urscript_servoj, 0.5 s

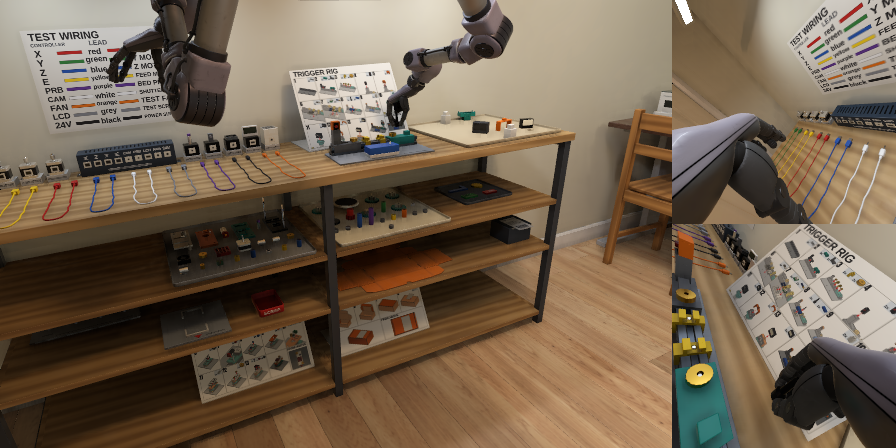R joints -9 47 90 64 -47 -29, 424 -506 923, 0 0 -100, 94 35 0, 9, tips 15 35 123, 22 61 126, 5 56 124, -12 42 56, -28 39 52. L joints 10 16 130 155 106 -144, 472 334 1141, 12 23 -97, -62 -74 -25, 96, tips 15 12 123, 26 -105 124, 5 -106 125, -16 -106 122, -40 -102 103. Torso joints 701. Base. Camera -772 635 1236, 75 -53 -39, -59 -80 -5
servoj([-0.1582, 0.8164, 1.5664, 1.1104, -0.8170, -0.4978]) # right
rq_move(232) # right
set_thumb([0.015, 0.035, 0.123]) # right
set_index([0.022, 0.061, 0.126]) # right
set_middle([0.005, 0.056, 0.124]) # right
set_ring([-0.012, 0.042, 0.056]) # right
set_little([-0.028, 0.039, 0.052]) # right
servoj([0.1787, 0.2866, 2.2727, 2.7047, 1.8520, -2.5051]) # left
rq_move(0) # left
set_thumb([0.015, 0.012, 0.123]) # left
set_index([0.026, -0.105, 0.124]) # left
set_middle([0.005, -0.106, 0.125]) # left
set_ring([-0.016, -0.106, 0.122]) # left
set_little([-0.040, -0.102, 0.103]) # left
set_torso([0.701])
set_base([0.000, 0.000, 0.0000])

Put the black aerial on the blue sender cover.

servoj([-0.1212, 0.7556, 1.6669, 1.2055, -1.0377, -0.8104]) # right
rq_move(255) # right
set_thumb([0.017, 0.048, 0.119]) # right
set_index([0.021, 0.050, 0.122]) # right
set_middle([0.005, 0.052, 0.122]) # right
set_ring([-0.012, 0.043, 0.056]) # right
set_little([-0.027, 0.040, 0.051]) # right
servoj([0.1784, 0.2867, 2.2729, 2.7055, 1.8522, -2.5046]) # left
